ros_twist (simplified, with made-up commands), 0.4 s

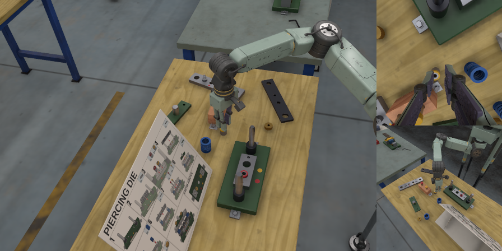R 750 -16 81, 0 0 -100, 52 85 0, 20. Base. Camera 520 863 1048, 26 -63 -73, -95 -30 -8

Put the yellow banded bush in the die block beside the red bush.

twist: {linear: {x: 0.020, y: -0.035, z: -0.048}, angular: {x: 0.01, y: 0.00, z: -0.07}}
gripper: {position: 0.045}
cmd_vel: {linear: {x: 0.000, y: 0.000}, angular: {z: 0.000}}
